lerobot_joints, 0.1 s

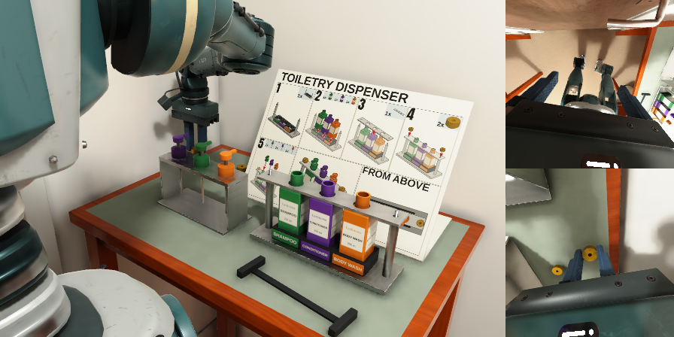R joints 53 54 -63 50 -103 73 -117, 499 -525 823, 2 0 -100, 94 34 2, 26. L joints 167 9 -138 129 -20 50 -126, 279 74 1136, 0 0 -100, 0 -100 0, 110. Torso joints 452. Base. Camera -427 11 1257, 72 -56 -42, -61 -79 1
{"right_j1.pos": 53.4, "right_j2.pos": 54.1, "right_j3.pos": -62.7, "right_j4.pos": 49.9, "right_j5.pos": -103.3, "right_j6.pos": 73.2, "right_j7.pos": -117.3, "right_grip.pos": 24, "left_j1.pos": 167.2, "left_j2.pos": 9.2, "left_j3.pos": -137.7, "left_j4.pos": 128.6, "left_j5.pos": -20.3, "left_j6.pos": 49.6, "left_j7.pos": -125.7, "left_grip.pos": 100, "t1.pos": 452.1, "forward.pos": 0.0, "left.pos": 0.0, "turn_left.pos": 0.0}

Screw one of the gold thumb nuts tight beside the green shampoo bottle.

{"right_j1.pos": 49.4, "right_j2.pos": 65.5, "right_j3.pos": -61.9, "right_j4.pos": 68.1, "right_j5.pos": -100.9, "right_j6.pos": 74.3, "right_j7.pos": -114.9, "right_grip.pos": 19, "left_j1.pos": 167.3, "left_j2.pos": 9.2, "left_j3.pos": -137.7, "left_j4.pos": 128.7, "left_j5.pos": -20.3, "left_j6.pos": 49.6, "left_j7.pos": -125.7, "left_grip.pos": 100, "t1.pos": 452.1, "forward.pos": 0.0, "left.pos": 0.0, "turn_left.pos": 0.0}
